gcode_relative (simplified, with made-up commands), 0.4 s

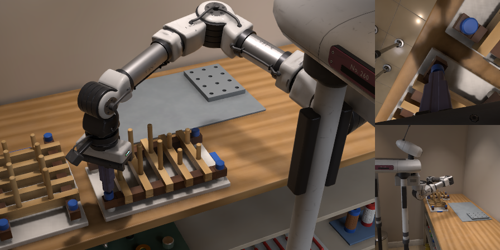R 408 473 86, 0 0 -100, 70 71 0, 0. Base. Camera -469 652 855, 76 -32 -57, -39 -92 0

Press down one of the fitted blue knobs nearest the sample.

G91 G1 X0.1 Y0.0 Z-16.9 A0.0 B0.0 C0.0 S0.3
